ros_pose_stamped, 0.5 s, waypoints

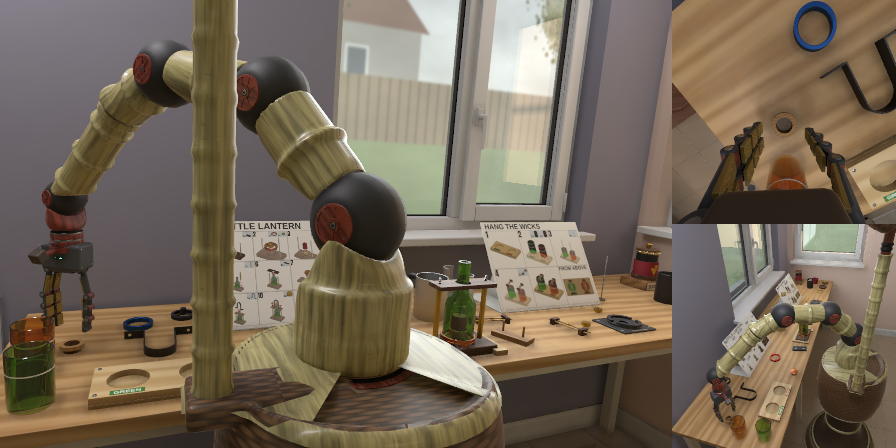R 595 455 72, 0 0 -100, -46 -89 0, 67. Base. Camera -538 235 486, 93 -32 -16, -32 -95 6
pose: {position: {x: 0.5946, y: 0.4551, z: 0.0716}, orientation: {x: -0.972, y: 0.237, z: -0.001, w: 0.001}}
gripper: {position: 0.0670}
base: {forward: 0.0000, left: 0.0000, turn_left: 0.000}

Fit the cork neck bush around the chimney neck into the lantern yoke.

pose: {position: {x: 0.5943, y: 0.4522, z: 0.0319}, orientation: {x: -0.972, y: 0.237, z: -0.001, w: 0.000}}
gripper: {position: 0.0671}
